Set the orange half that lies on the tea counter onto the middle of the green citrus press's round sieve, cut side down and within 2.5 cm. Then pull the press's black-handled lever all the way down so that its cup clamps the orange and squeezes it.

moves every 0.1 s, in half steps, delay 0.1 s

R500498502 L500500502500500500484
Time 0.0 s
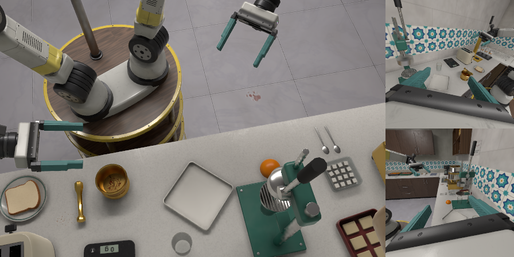C563 R423723352595528512518480404110e352691431 L526724422452540422416505554110e474686493

L503510497500496500500
L511528488502490500500
R497500503 L519548478502482500500
L527566469502476500500
L532576466504472501500
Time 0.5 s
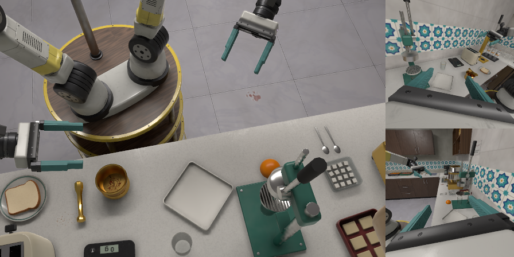C563 R423723352595528512518480404110e352691431 L529732418459540418411504546094e473686493

L535582463504468501500
L535584461504466501500
L535584463504468501500
L535584463504468501500
L537584463504468499500
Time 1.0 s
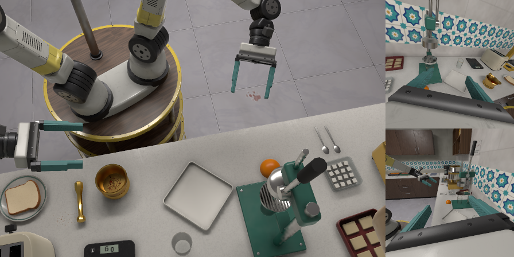C563 R423723352595528512518480404110e352691431 L539755406484542411402501519094e475686491

L537584463504468499500
L537584461504468501500
L535584461504468501500
L537584463504466501500
L536582465504466501500
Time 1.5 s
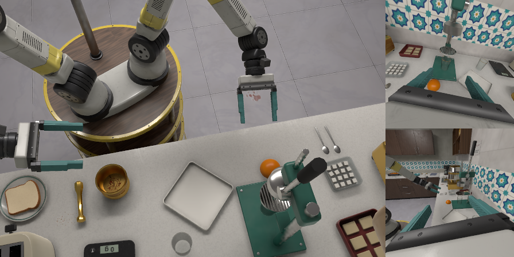C563 R423723352595528512518480404110e352691431 L549779395510545411401500489094e483688486

L534584464504468501500
L532582464502468500500
L534580466502470500500
L529572471504472501500
L524560476504476499500
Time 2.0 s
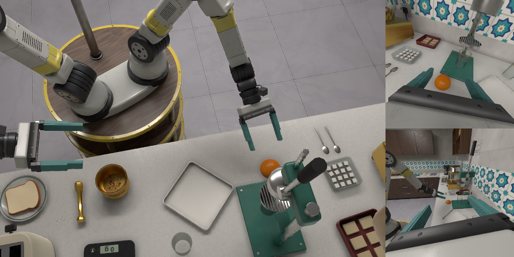C563 R423723352595528512518480404110e351691431 L559803385534549419408499461094e497695473

L518544481502482498500
L516532485500486498500
L510518492500490500500
L502506498
hold
